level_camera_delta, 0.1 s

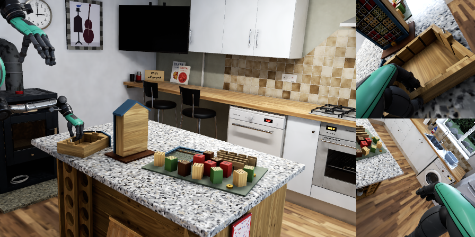R -460 82 1098, 0 100 0, 97 0 -24, 96, tips 15 -12 123, 21 106 124, 4 106 125, -13 107 122, -28 104 102. L -557 560 1791, -1 100 0, -93 0 37, 8, tips 15 -36 124, 24 -59 125, 6 -59 125, -9 -40 63, -21 -39 57. Base. Camera 608, 1 23 97, 100 -5 0

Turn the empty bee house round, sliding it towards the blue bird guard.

R500500500 L498499482500489500492t503472487i497515494m499514494r500500498l500500498 B500500500
